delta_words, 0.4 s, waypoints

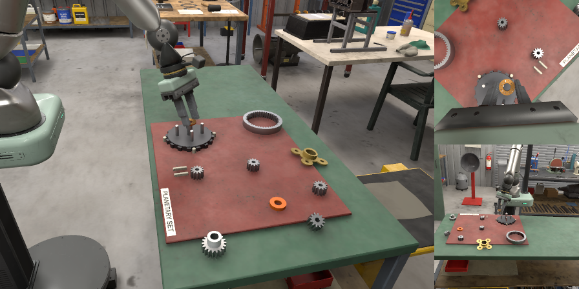R -58 418 785, 31 94 -17, -47 0 -88, 35. Camera 525, 2 54 84, 100 -4 0

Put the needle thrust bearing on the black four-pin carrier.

R left 3 down 4 away 48 tipaway 0 close 10
